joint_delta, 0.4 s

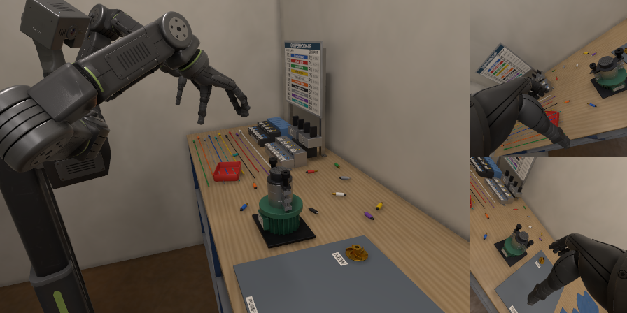R joints 51 113 -19 125 -73 74 -154, 355 -381 431, 0 0 -100, 100 0 0, 81, tips 13 -10 103, 18 89 104, 3 90 105, -11 90 102, -24 88 86. L joints 149 7 -111 108 107 -67 94, 407 -61 414, 0 0 -100, -100 0 0, 81, tips 13 10 103, 18 -89 104, 3 -90 105, -11 -90 102, -24 -88 86. Torso joints 832. Base. Camera 69 -1006 604, 41 83 -37, 88 -47 -9

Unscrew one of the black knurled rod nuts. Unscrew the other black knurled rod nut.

R501502507506503502506500 L504507501509500500503500 B518410397
